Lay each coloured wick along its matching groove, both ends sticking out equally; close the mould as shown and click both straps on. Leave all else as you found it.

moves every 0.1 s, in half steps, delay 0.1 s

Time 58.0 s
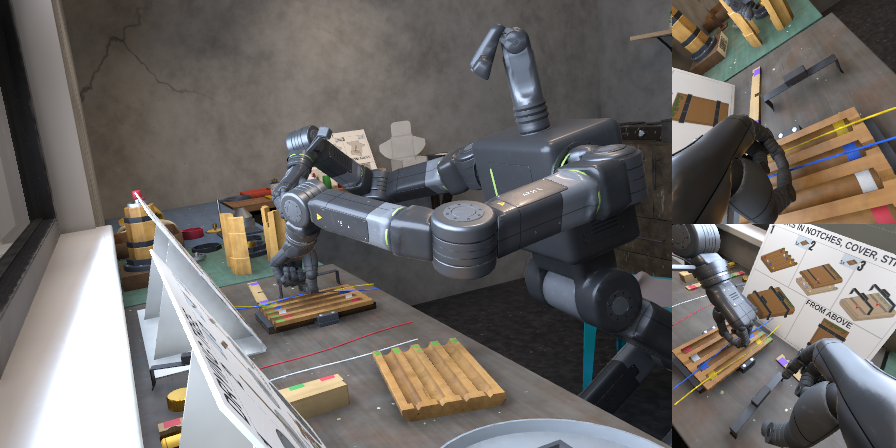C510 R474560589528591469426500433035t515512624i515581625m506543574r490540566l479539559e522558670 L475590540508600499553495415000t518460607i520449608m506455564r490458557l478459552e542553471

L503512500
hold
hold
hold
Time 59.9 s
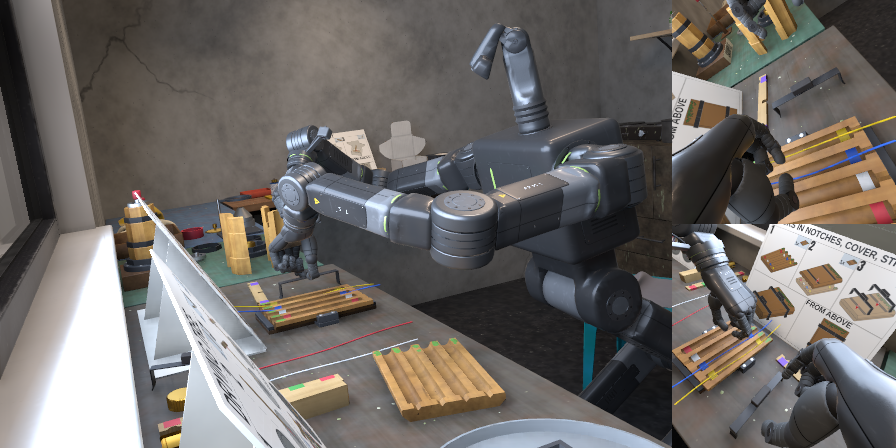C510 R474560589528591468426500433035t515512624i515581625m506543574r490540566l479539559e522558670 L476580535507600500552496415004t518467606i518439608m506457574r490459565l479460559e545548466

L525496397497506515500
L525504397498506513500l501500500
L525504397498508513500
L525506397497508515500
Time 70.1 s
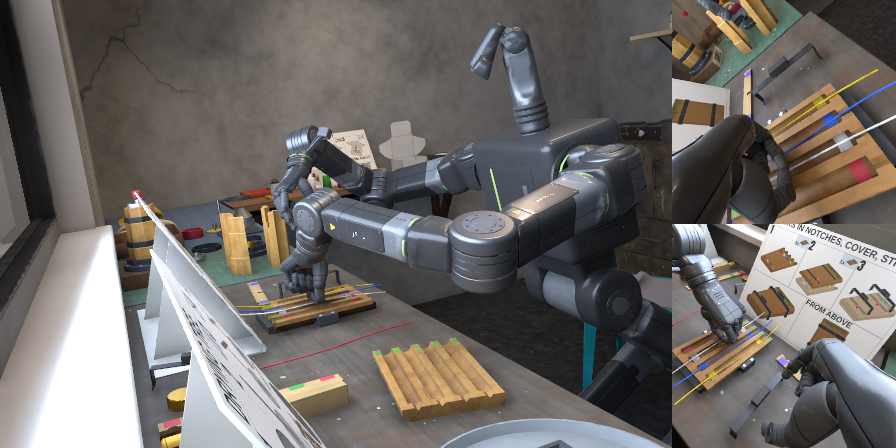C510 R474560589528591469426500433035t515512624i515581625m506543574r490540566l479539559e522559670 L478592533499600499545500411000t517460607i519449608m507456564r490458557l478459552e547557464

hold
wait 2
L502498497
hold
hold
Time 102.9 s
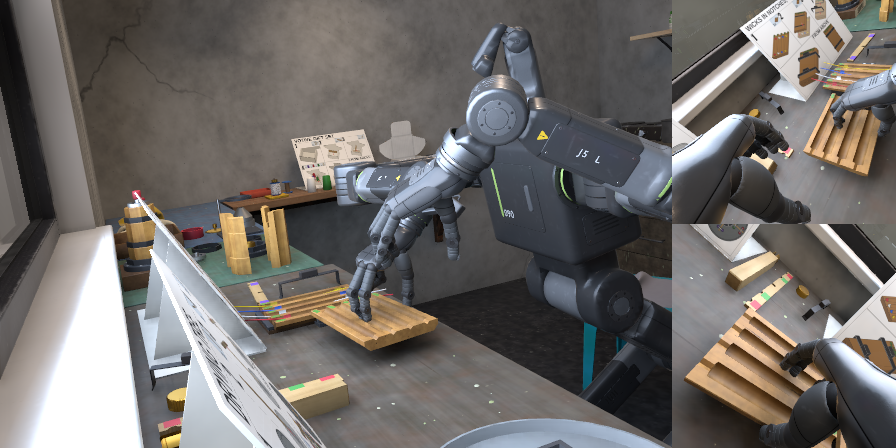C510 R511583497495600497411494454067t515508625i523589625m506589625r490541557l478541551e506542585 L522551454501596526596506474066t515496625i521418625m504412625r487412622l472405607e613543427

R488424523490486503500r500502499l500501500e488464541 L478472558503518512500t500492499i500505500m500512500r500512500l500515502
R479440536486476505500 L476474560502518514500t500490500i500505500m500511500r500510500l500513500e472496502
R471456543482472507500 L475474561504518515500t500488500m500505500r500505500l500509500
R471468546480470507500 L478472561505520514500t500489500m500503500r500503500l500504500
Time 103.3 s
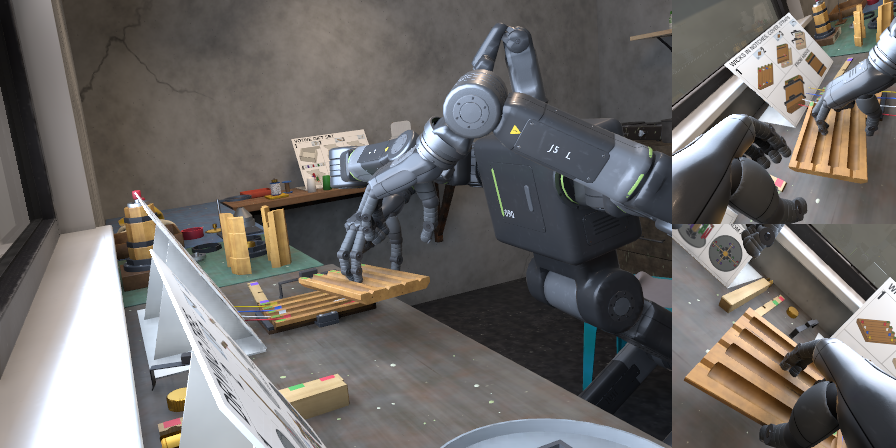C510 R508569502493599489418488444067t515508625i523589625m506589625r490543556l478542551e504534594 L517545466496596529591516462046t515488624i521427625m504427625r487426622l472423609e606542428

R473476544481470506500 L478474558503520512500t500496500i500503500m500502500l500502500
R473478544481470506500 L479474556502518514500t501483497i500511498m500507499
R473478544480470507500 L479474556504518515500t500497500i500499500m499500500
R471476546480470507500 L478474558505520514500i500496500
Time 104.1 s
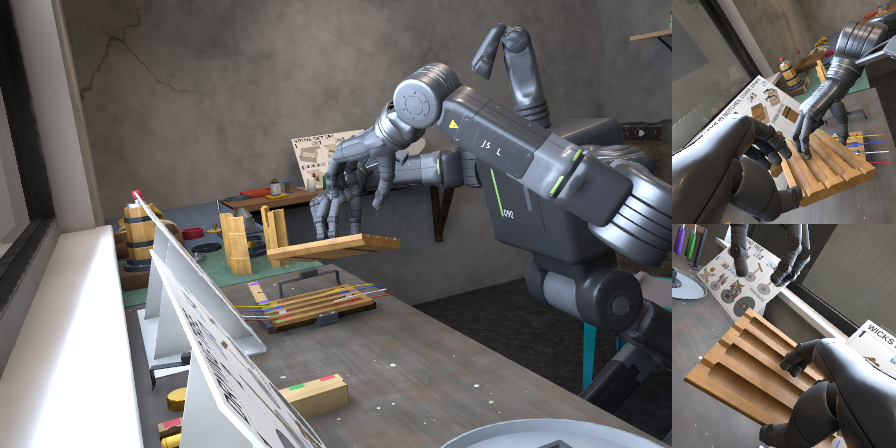C510 R495560520495591459452462421067t515508625i523589625m506589625r490543556l478542551e502543634 L507535491487592536572534439033t515477624i521428625m504429625r488428622l472426609e588543431

R470478545480468507500e522516565 L476474560504520515500e454494519
R471478543480468507500 L478474558505518514500
R468480544480470507500 L479476556503518512500
R467476545480470507500 L478472558502520514500
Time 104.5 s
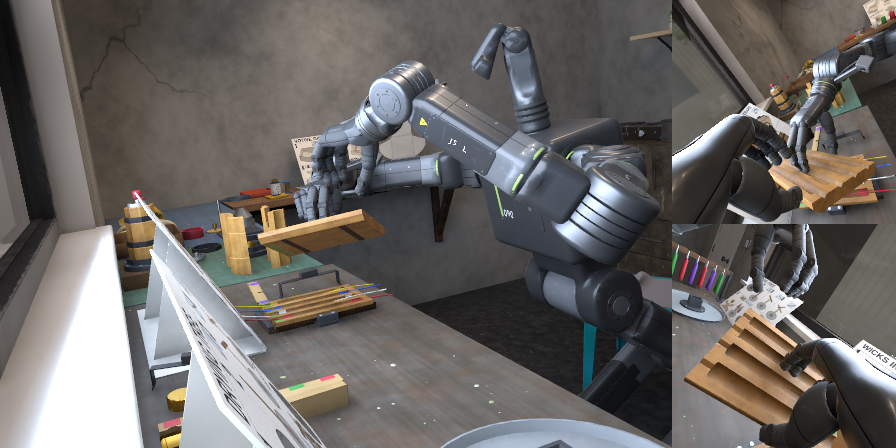C510 R489556529501584446473449418067t515507625i523589625m506589625r490543556l478542551e506547648 L501530503483590541559543431034t515477624i521428625m504429625r488428622l472426609e579542435

R470478545480470507500 L478474558502520514500
R471478543480468507500 L478474558505518514500
R471478540480468507500 L477474555505518514500
R471478540480468507500 L477474555504518515500
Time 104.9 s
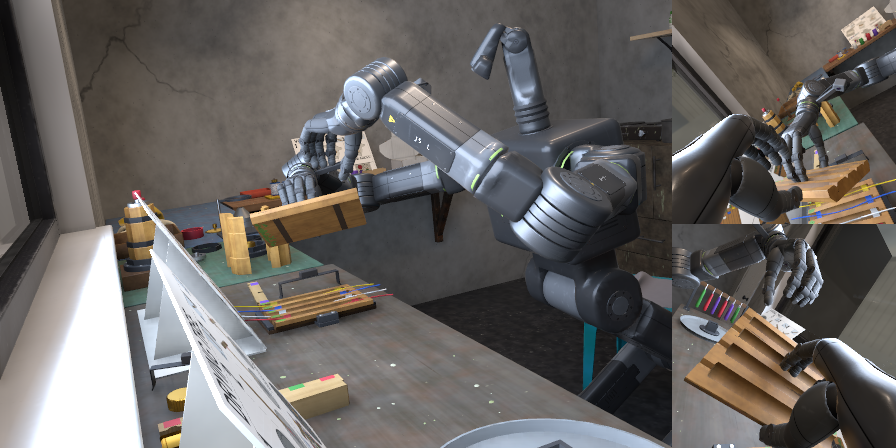C510 R481550539511575435496435424067t515507625i523589625m506589625r490543556l478542551e509560650 L495523517480586546541550424034t515477624i521428625m504429625r488428622l472426609e565541444

R472478542481468506500e494524474 L478476554502518514500e456492537
R473478540482468507500 L481478550503516512500e460490535
R473478537482470507500 L485480544503514510500
R478484531485474507500 L488484533502510507500
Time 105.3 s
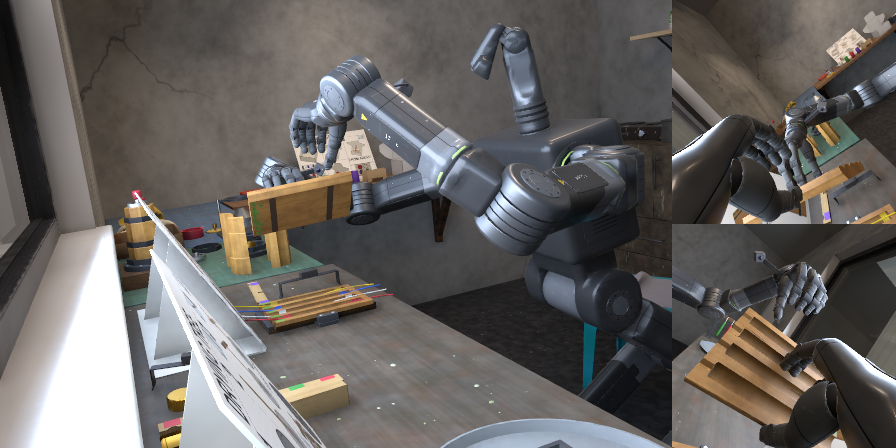C510 R474546548523566429516425436067t515507625i523589625m506589625r490543556l478542551e508564645 L491519528479584550527555421034t515477624i521428625m504429625r488428622l472426609e556540452

R486488522489482505500 L493488520501508506500
R495490514493488502500 L499492512
L502494507500502503500
R503494500 L502496501502500501500
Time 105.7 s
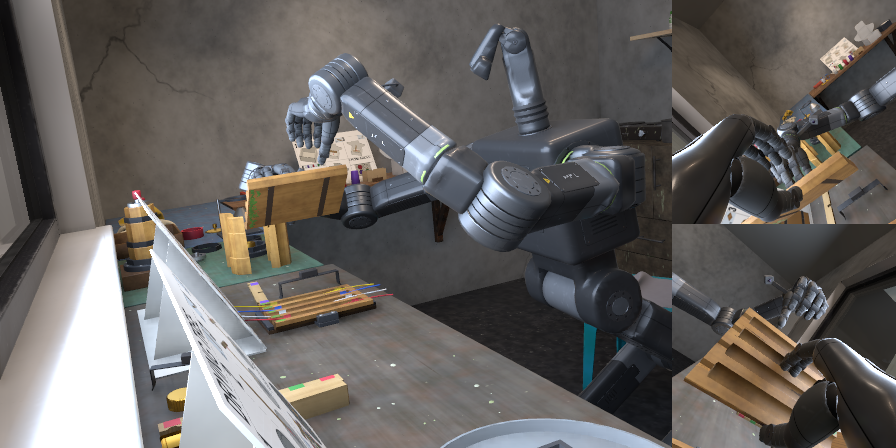C510 R472544551528562427523422442067t515507625i523589625m506589625r490543556l478542551e507564641 L489517532479583552523556420034t515477624i521428625m504429625r488428622l472426609e553539454

R503496500500498500500
hold
hold
hold
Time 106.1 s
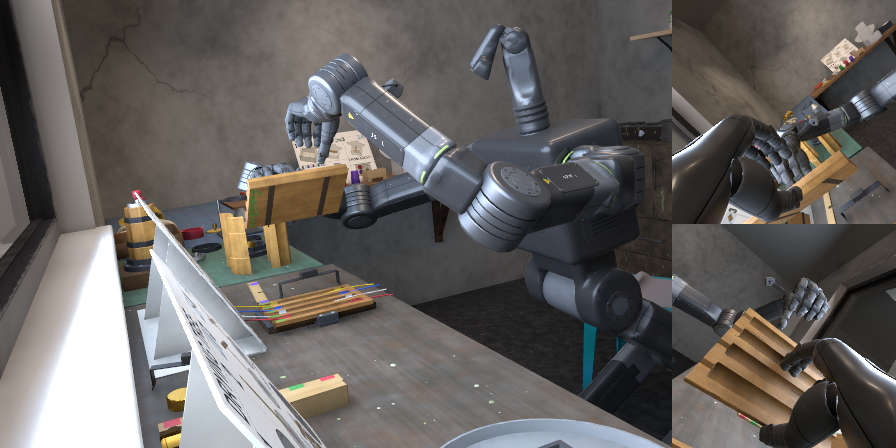C510 R472544551529562428524422442067t515507625i523589625m506589625r490543556l478542551e506563640 L489517532478583552523556420034t515477624i521428625m504429625r488428622l472426609e553539455

hold
R504496498 L504498498
R505496496t503548487 L505498496
hold
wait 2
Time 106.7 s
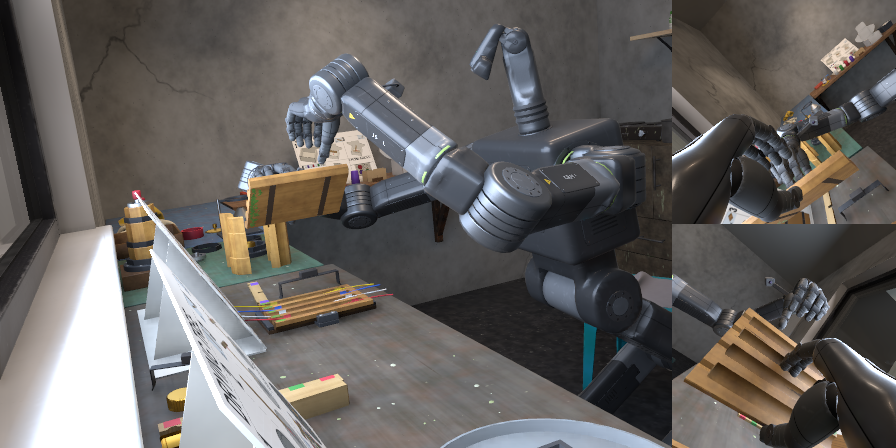C510 R472544551529563428524422442067t515507625i523589625m506589625r490543556l478542551e506563640 L489517531478583552523556420034t515477624i521428625m504429625r488428622l472426609e553539454

L501514508
L498530516502498501500
L496538519
L496536519
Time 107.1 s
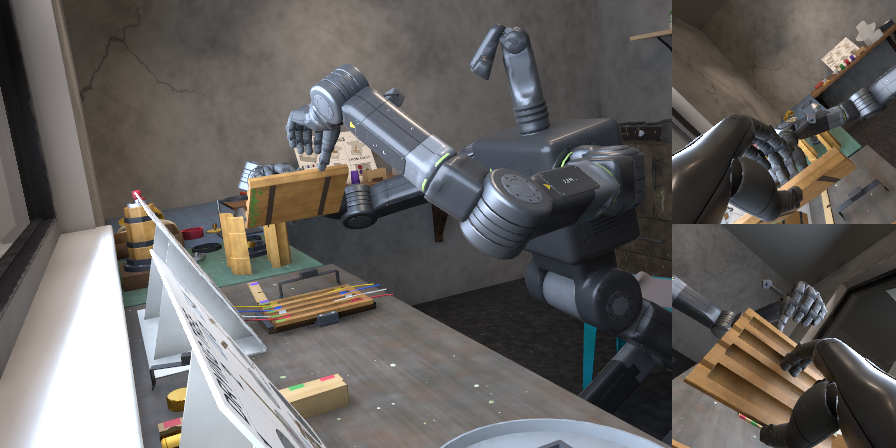C510 R472544551529563428524422442067t515507625i523589625m506589625r490543556l478542551e506563640 L489522534478582552523557421034t515477624i521428625m504429625r488428622l472426609e553542454

L497532520
R503496500 L497528518
L497520515
L496516512
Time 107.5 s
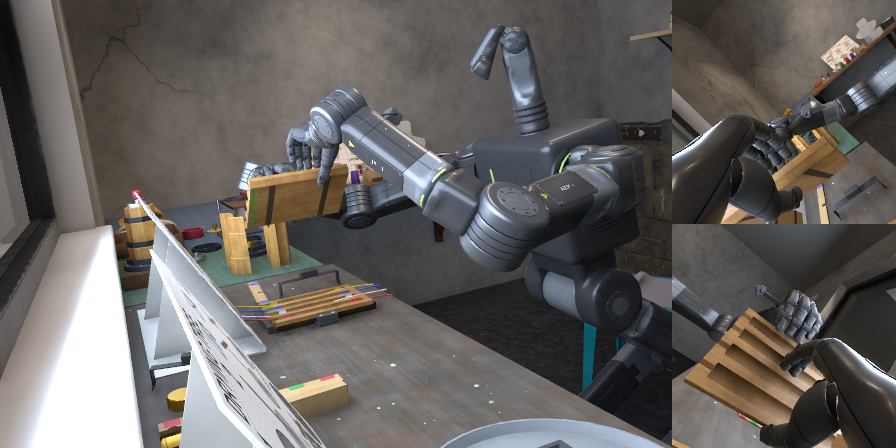C510 R472544551529562428524422442067t515507625i523589625m506589625r490543556l478542551e506563640 L487529538478582552523557421034t515477624i521428625m504429625r488428622l472426609e553546455

L500508507
hold
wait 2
Lt500494500i500505500m500504500r500505500l500505500
hold
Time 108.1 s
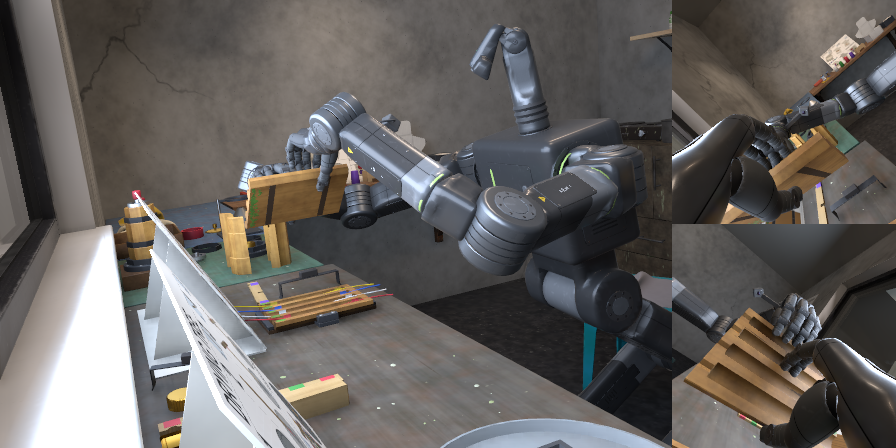C510 R472544551529562428524422442067t515507625i523589625m506589625r490543556l478542551e506563640 L487531539478582552523557421034t515477624i521428625m504429625r488428622l472426609e552548456

Lt500495500i500505500m500504500r500505500l500505500
Lt500496500i500505500m500504500r500505500l500505500
Lt500496500i500505500m500504500r500505500l500506500
Lt500496500i500506500m500504500r500505500l501506500
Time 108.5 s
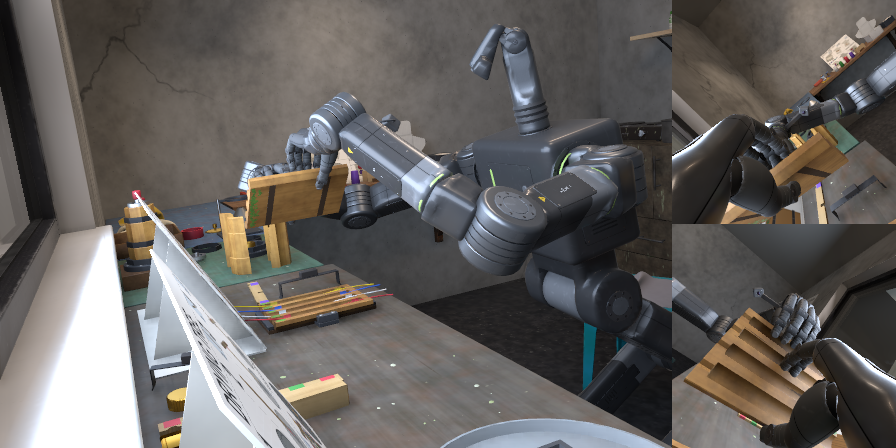C510 R472544551529562428524422442067t515507625i523589625m506589625r490543556l478542551e506563640 L487531539478582553523557421020t515470624i521436626m504434625r487436622l472433609e552548456

Lt500496500i500506500m500504500r500505500l501506500
Lt500496500i500506500m500504500r500505500l500506500
Lt500501500i500506500m500504500r500505500l500505500
Li500501499m500505500r500505500l500506500
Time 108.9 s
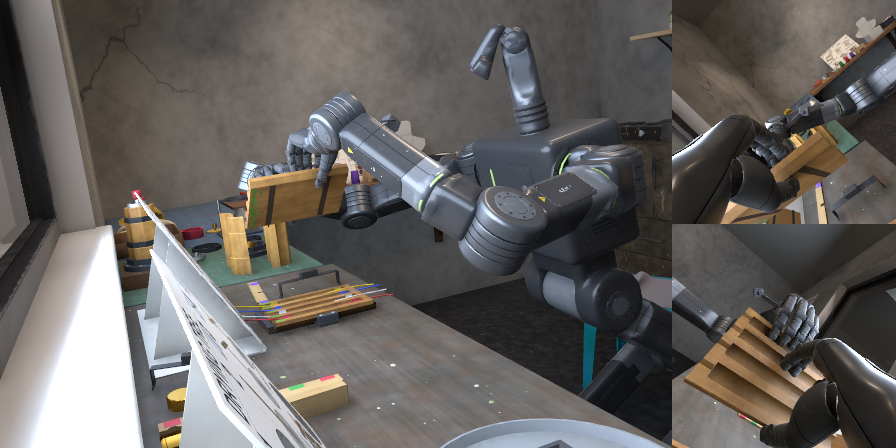C510 R472544551529562428524422442067t514507625i523589625m506589625r490543556l478542551e506563640 L487531539478582552523557421012t515467625i521441626m504439625r487441622l472440609e552548456

Lm500505500r500505500l500505500
Lm500505500r500505500l500501500
Lt500499500m500505500
Lt500498499i500499500m500502500r500501499l501501499
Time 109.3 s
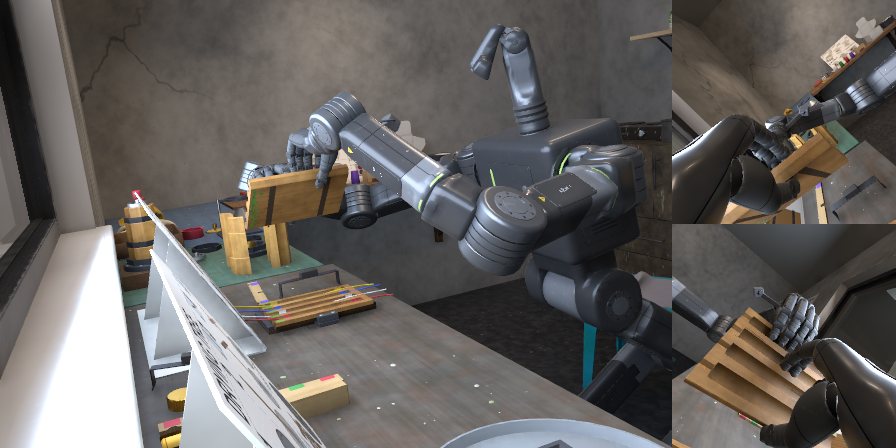C510 R472544551529563428524422442066t514507625i523589625m506589625r490543556l478542551e506563640 L487531539478582552523557421010t515469625i521443625m504446625r487447622l472445610e552548456

Lt502481494i499507497m500502498r500502499
Lt504466485i499516494m500506496r501504498l501502499
Lt506457476i499521490m501512493r501507497l501502499
Lt505459477m501513493
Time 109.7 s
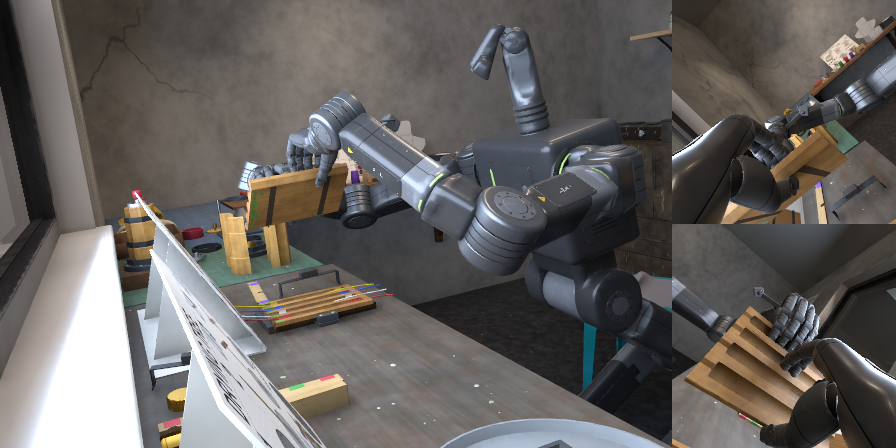C510 R472544551529563428524422442066t514507625i523589625m506589625r490543556l478542551e506563640 L487531539478582552523557421004t516465624i521445624m504446625r487448622l472445609e552548456

Lm500514493r501507497
Ll500501500
Li501520490m502511495r501504498
Rt505548486i498473497m500481496 Lm503507497r501501499
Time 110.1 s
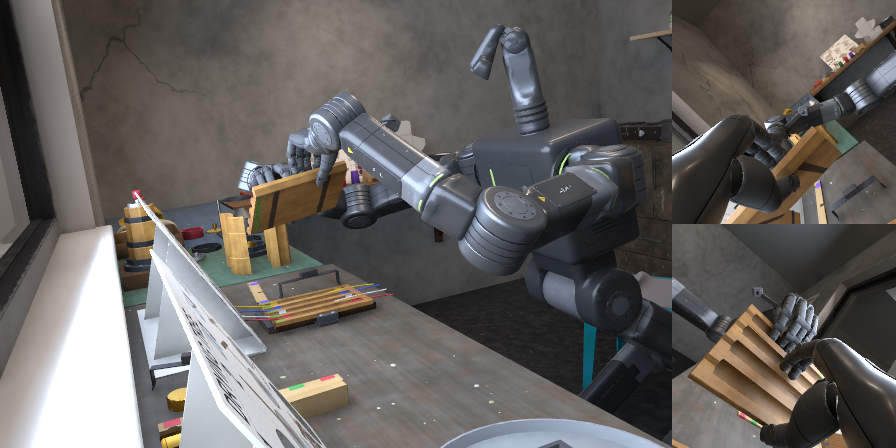C510 R472544551529562427524422442064t514508625i523588625m506585625r490543556l478542551e506563640 L487531539478582552523557421002t517465624i519445624m502450622r487451621l473447608e552548456

Ri499480498m500479495 L502496501
Rt502525496i500489499m500489498 Lt501458476i500519491r500502499l500501500
Rt500499500i500499500m500499500
Rt500498500i500501500m500501500
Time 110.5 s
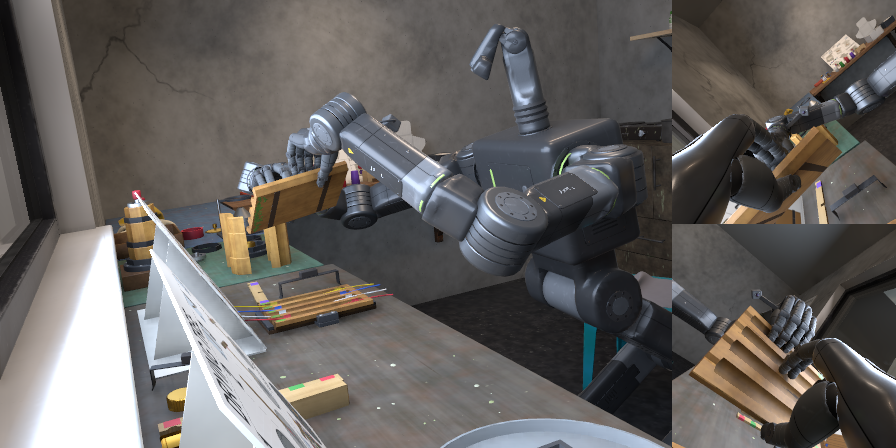C510 R472544551529561427523421443061t515509624i522584625m506587626r490543556l478542551e506564640 L487531538478582553523557421002t518465624i520446624m505450623r488451621l473447609e552548455

Rt500499500i500502500m500502500
Rt500499500i500503500m500503500 Lt500459476i500520490m500506497l500501500
Rt500499500i500504500m500503500
Rt500492499i501510500m500508500r500498504l501498502 L502496501500500503500
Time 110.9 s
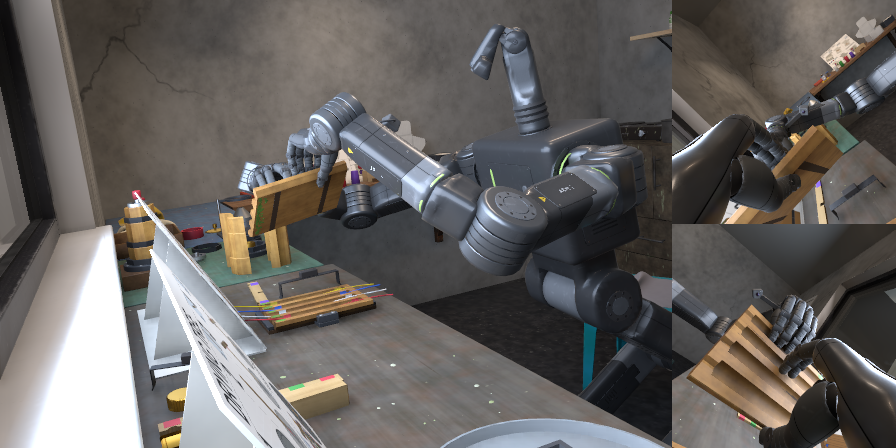C510 R472544551529562427524421443067t514505624i522585625m506588626r490543556l478542551e506564640 L487531539478582552523557421002t518465624i520446624m504450623r487451621l473448609e552548455

Rt501489499i501514500m500511500l500499503 L503496500
Rt501494500i501512500m500507500r500498507l501498506 Lt499460477i500521490m501506498
Rt500500501i501502500m500501499r500500504l500500504
Rt500503501i501498500m500497500r500500503l500500502
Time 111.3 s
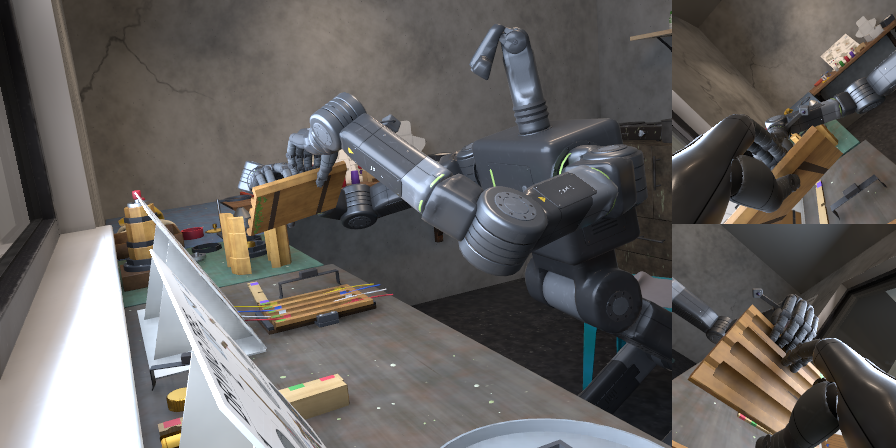C510 R472544551529562427524422442088t515496624i523598625m506598626r490541560l478540555e506563640 L487531539477582552523557421002t518465624i520445624m504450622r487451621l473449609e552548455

Ri500497500m500496500r500500502l500500502
R500494503t500502500r500500502
R499488512i500498500r500500502
R496480519l501500501 L503496500t498459477i498520490m500506498r501505498l501501500
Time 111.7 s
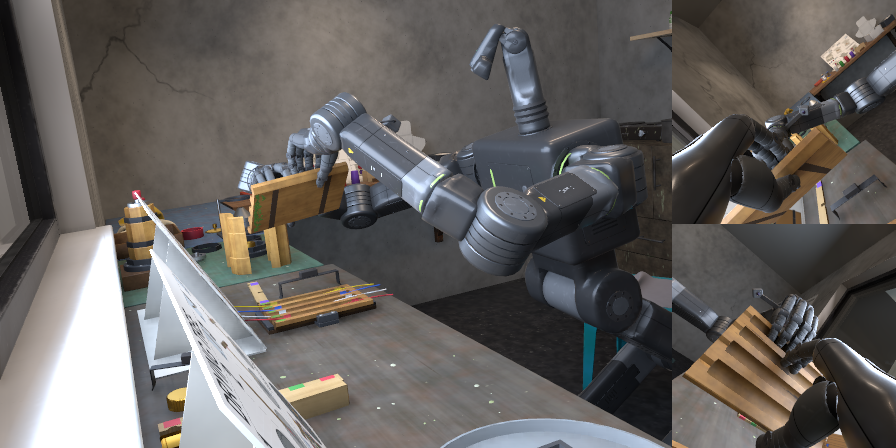C510 R472544551529562427524422442081t515499625i524595625m506594626r490541565l478540558e506563640 L487531539477582552523557421002t518465624i522446624m505449623r487449622l472448609e552548455

R493474527r500499501
R488470526502500501500
R485466521506500502500l500499501
R484468508509500504500
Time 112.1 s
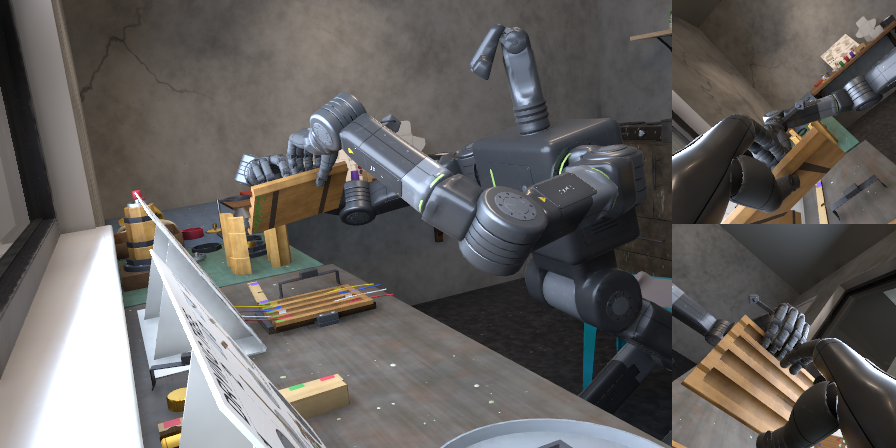C510 R469538557529563428524422442080t515500625i524594625m506594626r490540566l479540559e505559641 L487531539477582552523557421002t517465624i520445624m504449623r487449622l473449609e552548456

R486474495511500505500
R488480486511500505500 L504498498498500499500e501490498
R489484482512500504500 L504502498492500497500t497459477m500505499r501504498
R489486477514500505500 L502508497486500495500
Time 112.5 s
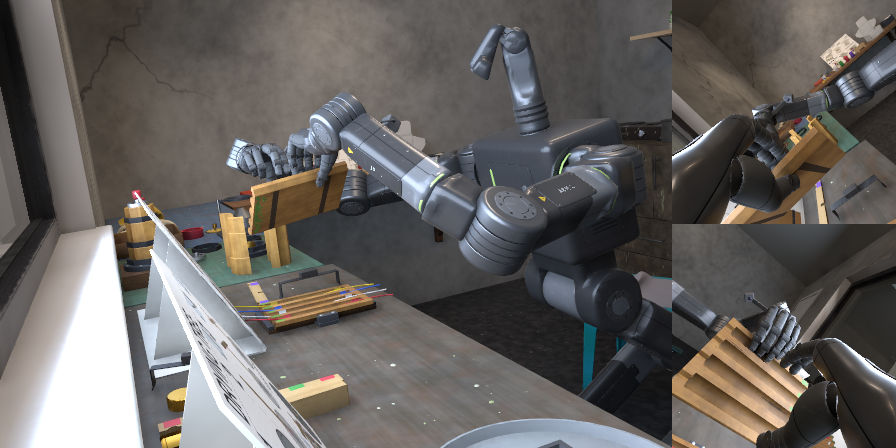C510 R466534556527568432526427437080t515500625i524594625m506594626r490540566l479539560e503553637 L487531539478582552523556421002t517465624i520445624m504449623r487449622l473449609e552547455

R489486477512502507500 L502514497480500493500
R489486477511502505500 L504516498477500491500
R491486479511500505500 L504518498474500488500
R492486477512500507500 L504520495471500489500
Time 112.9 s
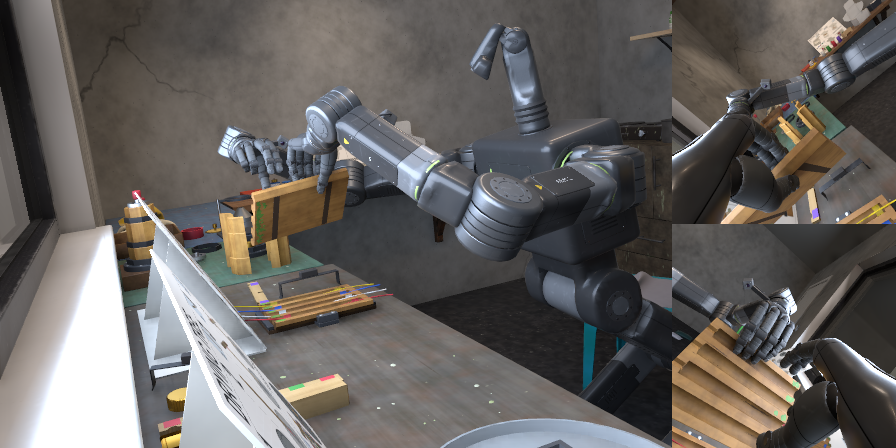C510 R463532552524575439528434430080t515500625i524594625m506594626r490540566l479539560e501546630 L487535538483590540526544414002t517465624i520445624m504449623r487449622l473448609e551542457

R492486477512500507500 L505520496471500489500
R492488477512500504500 L504520498471500489500
R494490478512500504500 L504520498471500489500t496460477m500504500r501505497l501501499
R498494479512500507500 L504522498471500489500
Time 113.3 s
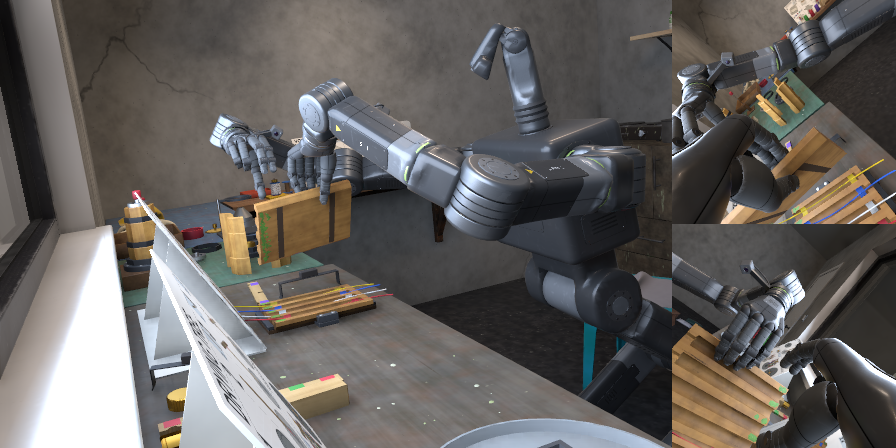C510 R460530547522581446530442425080t515500625i524594625m506594626r490540566l479539560e500538622 L488540536491598520529522407002t517465624i520445624m504449623r487449622l473448609e549535461

R502498477512502507500 L502522497471500489500
R505502476511502505500 L504522498471500489500r502507497l502502499e486470529
R506506478509500504500 L504522498471500489500e489468529
R510508480509500504500 L504522498471500489500e486476532
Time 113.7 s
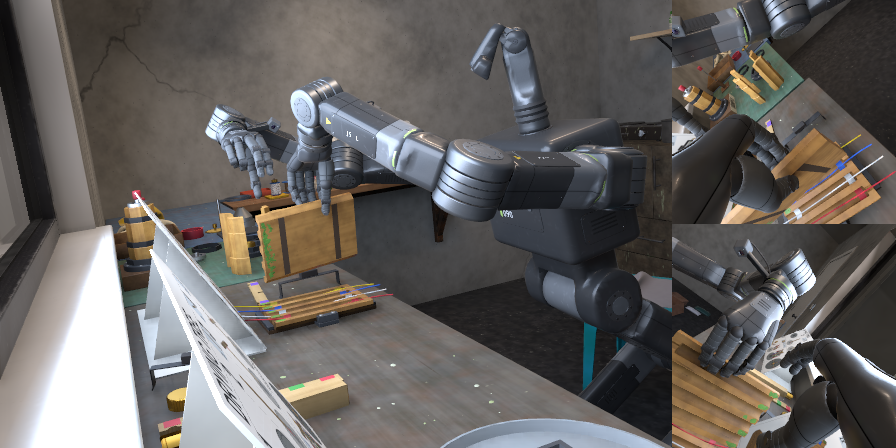C510 R459530543519586453532450420080t515500625i524594625m506594626r490540566l479539560e501533616 L488546535500600499530499405002t516465624i520446624m504449623r487448622l473448609e546529466

R511510478509500504500 L503522500471502489500
R514514478509500504500 L503522500471502489500
R515514476509500504500e501496491 L504522498473500490500
R516516477509500504500 L502522497474500491500m501503500r501508496l500502499
